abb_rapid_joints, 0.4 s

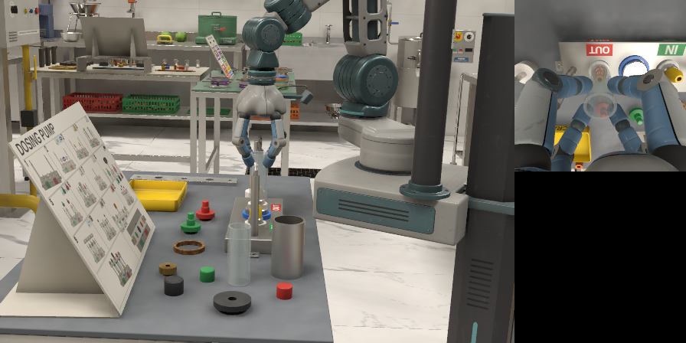R joints 44 -100 -3 135 0 47 -18, 324 100 142, 0 0 -100, 28 96 0, 33, tips 0 -26 157, 26 0 157, 0 26 157, -26 0 157. Torso joints 594. Base. Camera -407 1343 463, 49 -84 -24, -86 -51 3
MoveAbsJ [44.1,-100.3,-2.8,135.2,0.1,47.4,-17.5], vmax, fine, tool0;
g_MoveTo 33.4;
Set_thumb [0.0,-26.2,156.8];
Set_index [25.8,0.0,157.4];
Set_middle [0.0,26.1,157.2];
Set_ring [-26.5,0.0,157.2];
Set_torso [594.3];
Set_base [0.0,0.0,0.0];

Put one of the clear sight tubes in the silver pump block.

MoveAbsJ [43.9,-100.1,-1.4,136.2,0.1,44.9,-17.5], vmax, fine, tool0;
g_MoveTo 18.4;
Set_thumb [0.0,-17.1,153.1];
Set_index [10.2,0.0,150.3];
Set_middle [0.0,10.6,150.3];
Set_ring [-10.8,0.0,150.3];
